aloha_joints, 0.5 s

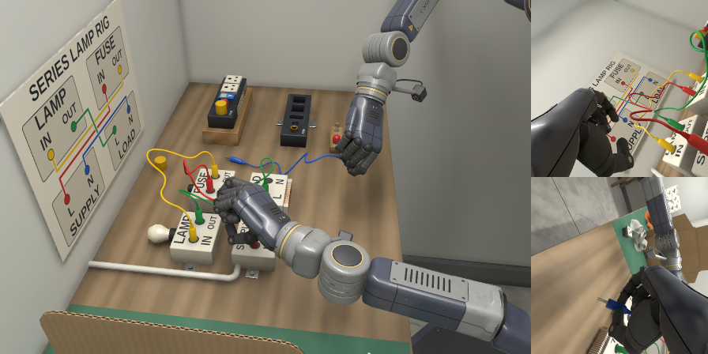R joints 55 93 -121 112 -72 18 104, 417 -103 116, 46 10 -88, -21 98 0, 1, tips 18 34 106, 19 56 108, 7 45 63, -10 42 56, -22 42 51. L joints 35 16 -45 82 98 -21 -110, 625 85 141, 83 -20 -52, -33 58 -74, 15, tips 17 -26 106, 18 -68 108, 6 -43 74, -10 -40 66, -21 -39 59. Torso joints 586. Base. Camera 467 650 698, 11 -77 -63, -99 -14 -1
[0.613, 0.273, -0.794, 1.439, 1.704, -0.362, -1.925, 0.15, 0.017, -0.026, 0.106, 0.018, -0.068, 0.108, 0.006, -0.043, 0.074, -0.010, -0.040, 0.066, -0.021, -0.039, 0.059, 0.958, 1.629, -2.110, 1.958, -1.259, 0.310, 1.820, 0.01, 0.018, 0.034, 0.106, 0.019, 0.056, 0.108, 0.007, 0.045, 0.063, -0.010, 0.042, 0.056, -0.022, 0.042, 0.051, 0.586, 0.000, 0.000, 0.000]

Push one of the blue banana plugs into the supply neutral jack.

[0.619, 0.273, -0.799, 1.447, 1.690, -0.362, -1.907, 0.16, 0.017, -0.026, 0.106, 0.018, -0.068, 0.108, 0.006, -0.044, 0.075, -0.010, -0.040, 0.065, -0.021, -0.039, 0.059, 0.560, 1.566, -2.259, 1.604, -1.672, -0.200, 2.031, 0.00, 0.021, 0.052, 0.096, 0.023, 0.039, 0.097, 0.007, 0.045, 0.063, -0.011, 0.042, 0.056, -0.021, 0.041, 0.052, 0.584, 0.000, 0.000, 0.000]
